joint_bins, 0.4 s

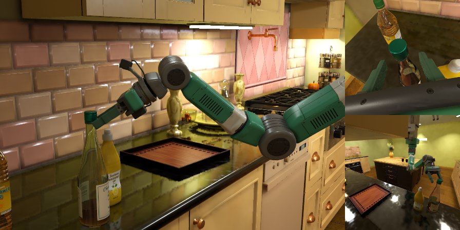R joints -16 48 -29 88 11 -74 -164, 608 427 276, 69 48 -55, 57 -82 0, 63. Torso joints 270. Camera -108 1158 491, 55 -81 -20, -83 -56 0

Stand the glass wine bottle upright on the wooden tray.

129 139 115 95 133 154 135 132 128
